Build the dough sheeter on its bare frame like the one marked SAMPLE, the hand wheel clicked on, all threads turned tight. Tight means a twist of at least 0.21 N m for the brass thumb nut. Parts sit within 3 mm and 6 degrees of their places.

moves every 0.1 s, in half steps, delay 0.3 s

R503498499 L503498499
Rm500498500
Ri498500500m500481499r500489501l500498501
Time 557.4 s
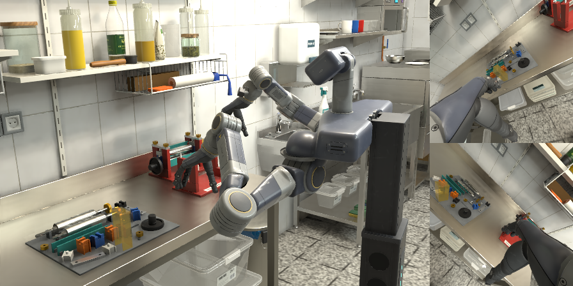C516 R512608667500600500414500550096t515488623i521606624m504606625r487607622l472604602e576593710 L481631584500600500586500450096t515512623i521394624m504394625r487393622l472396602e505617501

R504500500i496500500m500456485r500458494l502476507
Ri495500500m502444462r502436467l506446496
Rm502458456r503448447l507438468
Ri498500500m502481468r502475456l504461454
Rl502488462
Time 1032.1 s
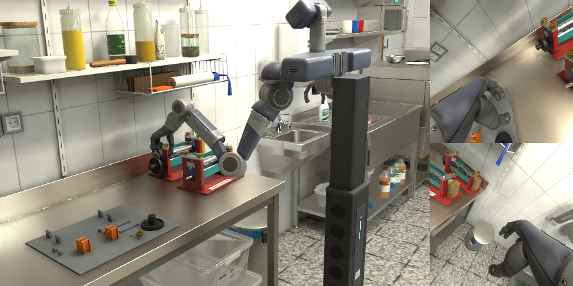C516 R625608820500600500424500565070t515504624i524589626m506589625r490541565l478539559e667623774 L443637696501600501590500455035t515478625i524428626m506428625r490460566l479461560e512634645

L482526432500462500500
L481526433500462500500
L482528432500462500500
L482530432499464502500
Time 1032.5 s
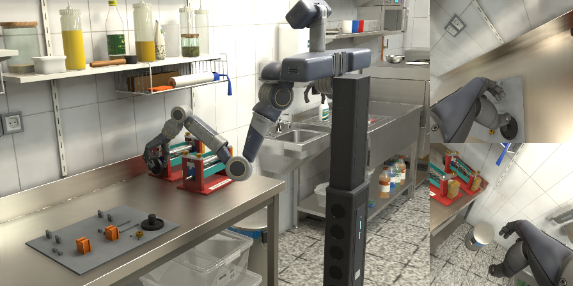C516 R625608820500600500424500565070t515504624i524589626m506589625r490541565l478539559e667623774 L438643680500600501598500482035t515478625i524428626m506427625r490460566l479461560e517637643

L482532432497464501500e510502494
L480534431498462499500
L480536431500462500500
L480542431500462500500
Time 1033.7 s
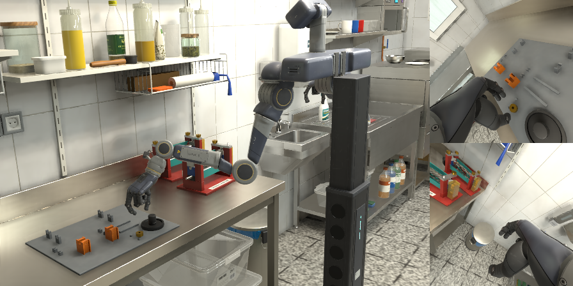C516 R625608820500600500424500565070t515504624i524589626m506589625r490541565l478539559e666623774 L424672636501600501580499560035t515478625i524428626m506427625r490460566l479461560e522639643

hold
hold
hold
L500514500498500499500
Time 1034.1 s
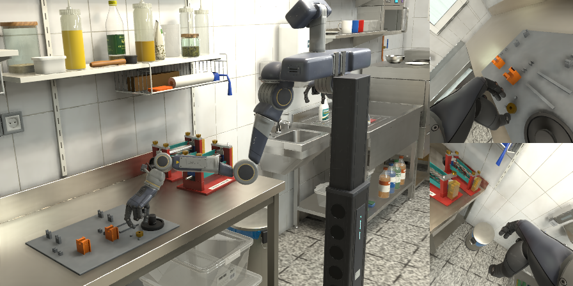C516 R625608820500600500424500565070t515504624i524589626m506589625r490541565l478539559e666623774 L424682634500600501578500562035t515478625i524428626m506427625r490460566l479461560e523640643

L500530500
L500536500
L501536498
L501530498
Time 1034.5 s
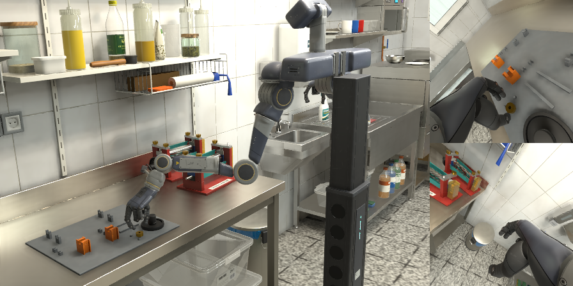C516 R625608820500600500424500565070t515504624i524589626m506589625r490541565l478539559e666623774 L424684634500600500578500562035t515478625i524428626m506427625r490460566l479461560e523640643

L501520498
L501508498
L503502499
hold
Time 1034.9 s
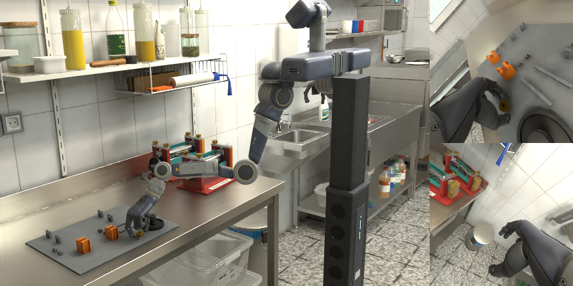C516 R625608820500600500424500565070t515504624i524589626m506589625r490541565l478539559e666623774 L423691634500600500578500562035t515478625i524428626m506427625r490460566l479461560e523640644

hold
Lt500495500i500505500m500505500
Lt500494500i500511500m500511500
Lt500494500i500506500m500508500
Lt500494500i500506500m500506500
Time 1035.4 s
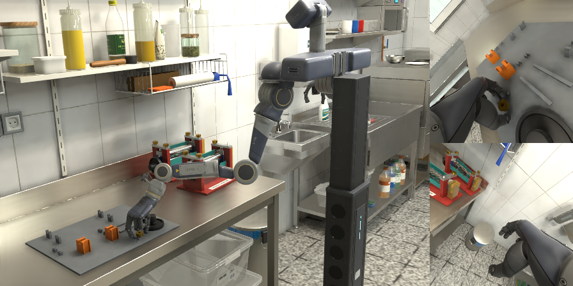C516 R625608820500600500424500565070t515504624i524589626m506589625r490541565l478539559e666623774 L424692634500600500578500562035t515478625i524428626m506427625r490460566l479461560e523640644

Lt501493498i499504499m500503498l500500499
Lt502478493i498512496m499510495r500500497l500500498
L502494497t504466486i497517494m499517492l501500497
L505472496m499516493r500500497
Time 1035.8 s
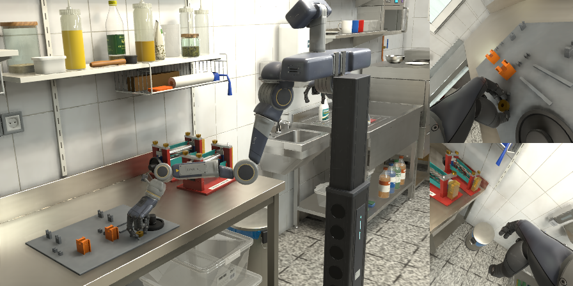C516 R625608820500600500424500565070t515504624i524589626m506589625r490541565l478539559e666623774 L424692634500600500578500562023t515473625i524435626m507435626r490460566l479461560e523640644

L514446496t503475491i498513496m500513495r500500497l501499497
L535430507t502479493i499511496m500511496r500500497
L558424520l500500498
L569430540500502500500t502478492i498512496m499512495r500500497l500500498
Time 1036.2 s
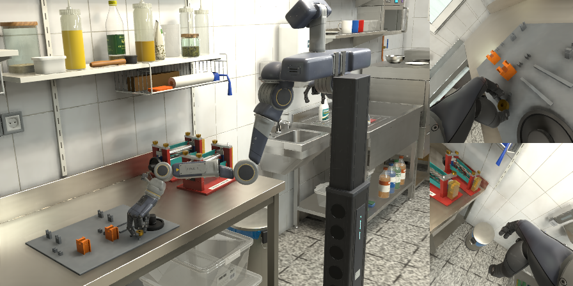C516 R625608820500600500424500565070t515504624i524589626m506589625r490541565l478539559e666623774 L424690634500600500578500562018t515471624i523437625m506436625r490460564l479461557e523640644

L570438559500504500500e542516515
L569448572501506498500t503477492m499513495r500499497l500499498
L567456576
L564462581501504498500
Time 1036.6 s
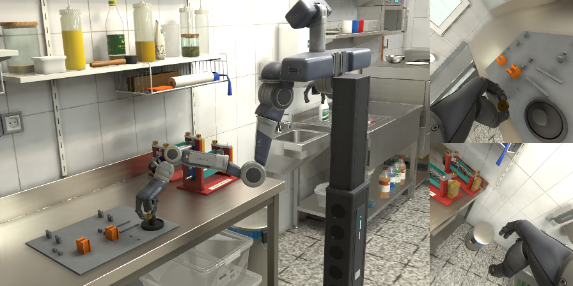C516 R625608820500600500424500565070t515504624i524589626m506589625r490541565l478539559e666623774 L434674638500600500578501562019t515471624i524438625m507436625r490460560l479460555e531644646

L563464583500506500500t503478492i499511496m499512495r500499498l500499498
L563466587498506499500
L562468589501506498500
L559470590501506498500
